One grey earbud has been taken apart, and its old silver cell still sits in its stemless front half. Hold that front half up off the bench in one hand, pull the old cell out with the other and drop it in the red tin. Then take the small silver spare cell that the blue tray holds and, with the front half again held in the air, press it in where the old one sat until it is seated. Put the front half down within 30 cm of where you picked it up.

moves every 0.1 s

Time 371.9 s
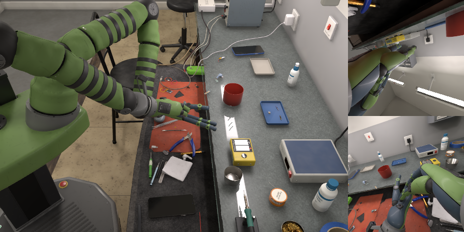C543 R500682454526571566594496468001t517530646i515558644m506534582e403579389 L515665456556417494437453562055t579398600i537334607m506321613e470624530

R499502501
R499501500
R499500500
Rt498494499
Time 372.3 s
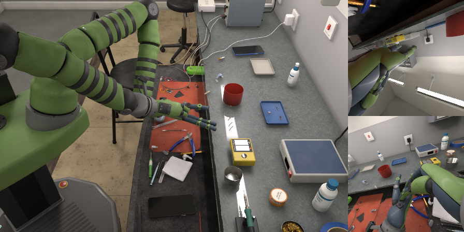C543 R501683454526571566594496468001t518530646i515558644m506534582e403580389 L515665456556417494437453562055t579398600i537334607m506321613e470624530

Rt498493499
Rt497492499
Rt497492499
Rt498501499i500497500
Rt499504498i500494500
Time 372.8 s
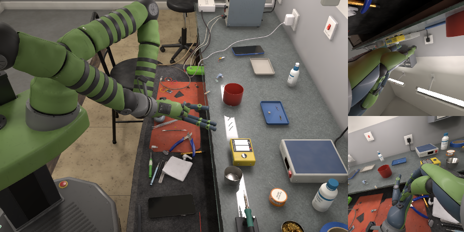C543 R501683454526571566594496467003t517527646i515558644m506534582e403580389 L515665456556417494437453562055t579398600i537334607m506321613e470624530

Rt499505498
Rt499505498i500494500
Rt498500499i500497499m500500499
Ri500497498m500500497
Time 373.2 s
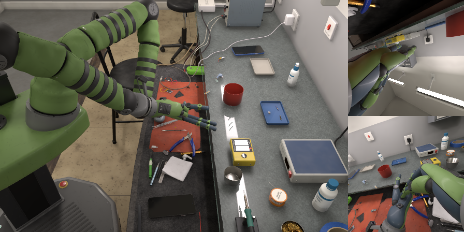C543 R501683454526571566594496468000t517536646i515554645m506534582e403580389 L515665456556417494437453562055t579398600i537334607m506321613e470624530

hold
Rm500500496
Rt498499500m500500496
hold
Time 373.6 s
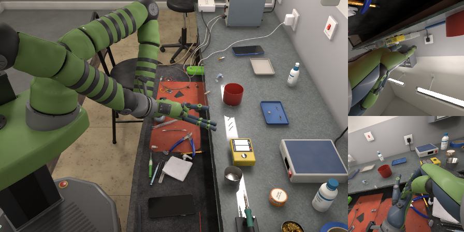C543 R501683454526571566594496468000t517536646i515554644m506535580e403580389 L515665456556417494437453562055t579398600i537334607m506321613e470624530

hold
Rt499500500m500499496
hold
hold
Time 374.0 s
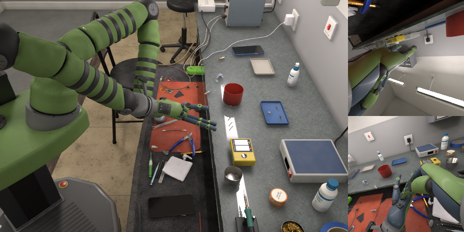C543 R501683454526571566594496468000t516535646i515553643m506534578e403580389 L515665456556417494437453562055t579398600i537334607m506321613e470624530

R499499500497500501500t499502500
R499498501494500503500
R500497503489499505500
R501496504485499508500
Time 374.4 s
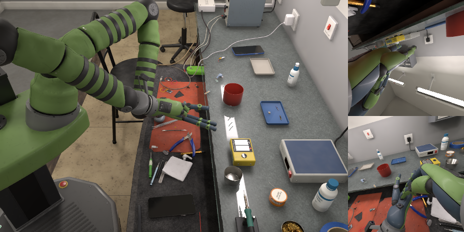C543 R501683454524573564595496468000t516535646i515553643m506534578e402578393 L515665456556417494437453562055t579398600i537334607m506321613e470624530

R502495505481499509500
R502493506478499510500
R502493507478498510500
R502492507479498510500
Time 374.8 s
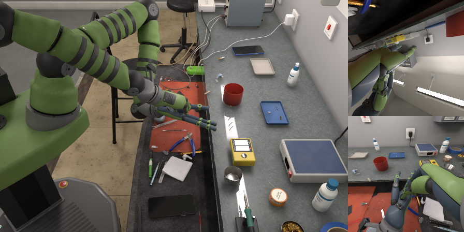C543 R501682455515586549595500470000t516535646i515553643m506534578e394578412 L515665456556417494437453562055t579398600i537334607m506321613e470624530

R502494506481499509500
R501494505484499507500
R500496504
R499497502494500502500
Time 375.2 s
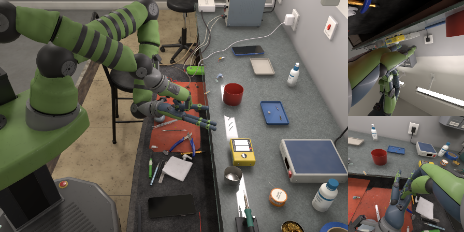C543 R501681456506595531596504471000t516535646i515553643m506534578e390584425 L515665456556417494437453562055t579398600i537334607m506321613e470624530

Rt500502500
R499500500
hold
hold
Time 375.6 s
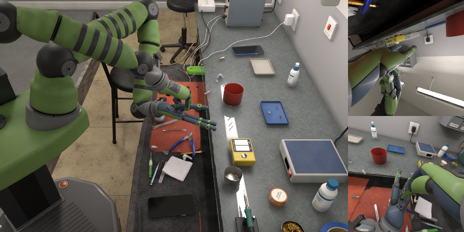C543 R501681456505596528595504471000t517535646i515553643m506534578e390585427 L515665456556417494437453562055t579398600i537334607m506321613e470624530

R499499500
R499498501
R500498501
R500498502
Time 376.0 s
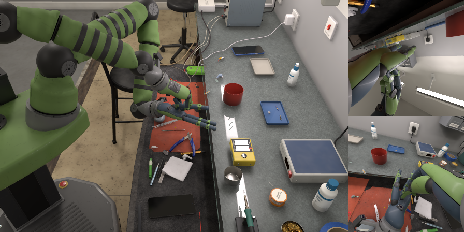C543 R502681456505596528595504471000t517535646i515553643m506534578e390585427 L515665456556417494437453562055t579398600i537334607m506321613e470624530

hold
Rt500501500
Ri500499500m500500499
Rt500499500i500501500m500500499
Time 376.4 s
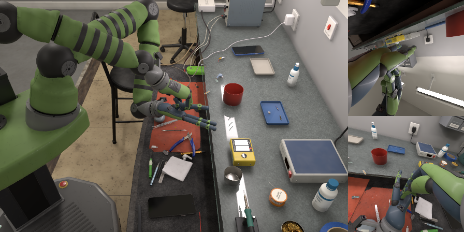C543 R502681456505596528595504471000t517535646i515553643m506533578e390585427 L515665456556417494437453562055t579398600i537334607m506321613e470624530

Rt500498500i500502500m500500499
Rt500497500i500502500m500500499
Rt500497500i500503500
Rt499492501i500505500m500500501
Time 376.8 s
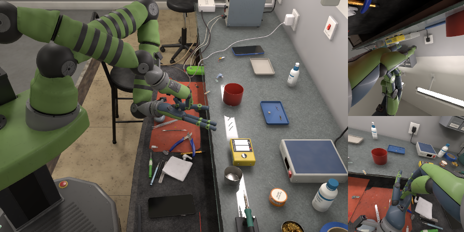C543 R502681457505596528595504471000t518533646i516555644m506533578e390585427 L515665456556417494437453562055t579398600i537334607m506321613e470624530

Rt498491501i500505500
Ri500503500m500500502
Ri500499500
hold
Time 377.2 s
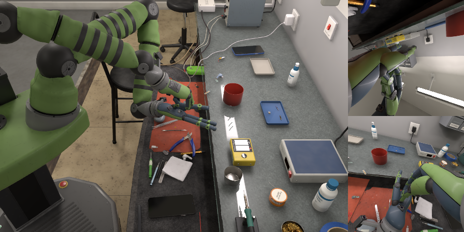C543 R502681456505596528595504471004t517526647i516559644m506532580e390585427 L515665456556417494437453562055t579398600i537334607m506321613e470624530

hold
Rm501501501 L499499500499500500500e496503504
L499499501498500500500e493507506
L499499502496500499500e489513510
Rt498498499 L498499503495500499500e489513510
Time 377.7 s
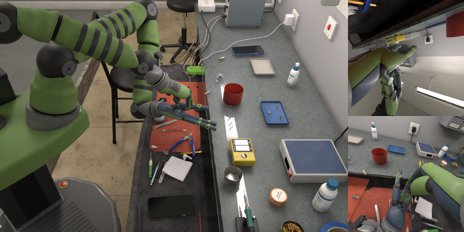C543 R502681456505596528595504471004t517526647i516558643m507532581e390585427 L515665457556417495437454562055t579398600i537334607m506321613e468625532

Rm500501501 L498499503494500498500
L498499503494500499500
Rt499498499m499501501 L498498503494500498500
L498498503494500498500
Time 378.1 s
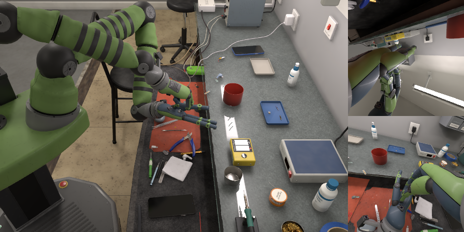C543 R502681456505596528595504471003t517527646i516558643m506532581e390585427 L514665458555416501436459565055t579398600i537334607m506321613e466629534

L498499503494500498500
Rm500501501 L498499503494500499500
L498499503494500499500
L499499502495500499500
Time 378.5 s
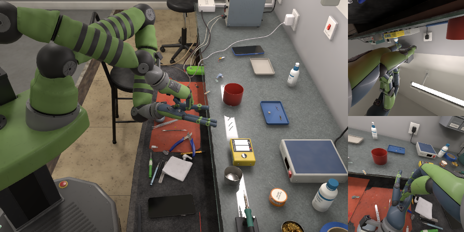C543 R502681456505596528595504471003t517528646i516558644m506533581e390585427 L514665460554416506436464568055t579398600i537334607m506321613e466632534

L499499501
L499499500498500499500
hold
hold
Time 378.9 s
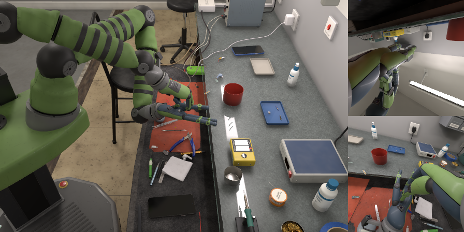C543 R502681456505596528595504471003t517528646i516558644m506533581e390585427 L514665460553416509436467569055t579398600i537334607m506321613e466633534

L499499500499500500500e494504505
R499498500 L499500501498500501500e490508507
L500500502496500502500e486512509
R499497500 L500501503494500503500e486511510
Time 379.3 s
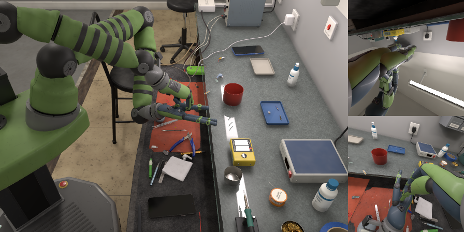C543 R502681457505596528595504471003t517528646i516558644m506533581e390585427 L514665460553416510436468569055t579398600i537334607m506321613e464635536

L501501503494500503500
L501501503493500503500
L501501503494500503500
L501501503493500504500
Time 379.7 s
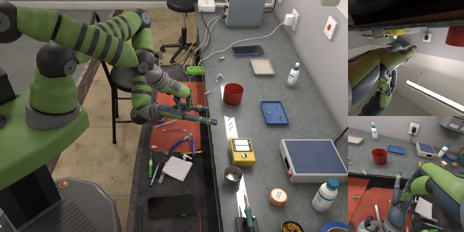C543 R502680457505596528595504471003t517528646i516558644m506533581e390585427 L515666462556419516437470572055t579398600i537334607m506321613e461638537

L500500502494500503500
L500500502495500503500
hold
L500500501498500501500
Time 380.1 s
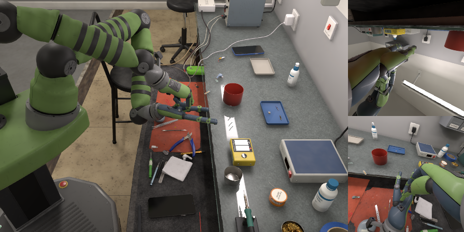C543 R502680457505596528595504471003t517528646i516558644m506533581e390585427 L515666463559422521438472573055t579398600i537334607m506321613e460638538

hold
hold
Rt498496500m501500500
hold
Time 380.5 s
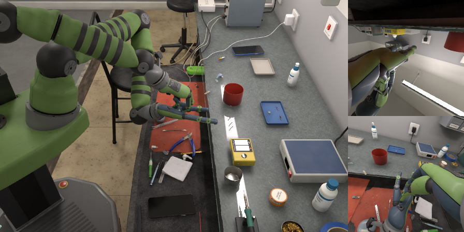C543 R502680457505596528595504471004t517527646i516558644m506533581e390585427 L516667463559422522438473573055t579398600i537334607m506321613e460639538

hold
hold
R498501498504501496500t499500499i500498500m500501501
R496502496507502493500t499503499m500501500
R495503495509502492500t499500499m500501501
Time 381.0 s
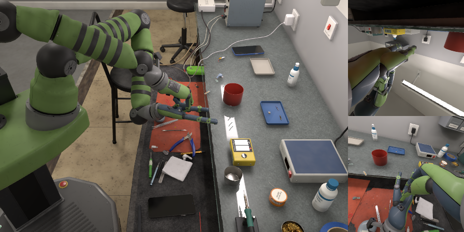C543 R502680457506595529595503470003t517527646i516557644m507533581e389584426 L516667463559422522438473573055t579398600i537334607m506321613e460639538

R494503495507502493500i499499500
R496503497505501495500
R497503498
hold
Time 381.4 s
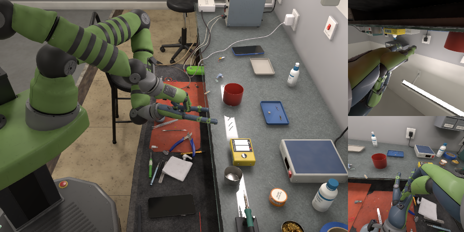C543 R501682456514592536595498468000t517529646i515556644m506533581e389581424 L516667463559422522438473573055t579398600i537334607m506321613e460639538

hold
hold
hold
Rm499501501
R499500499
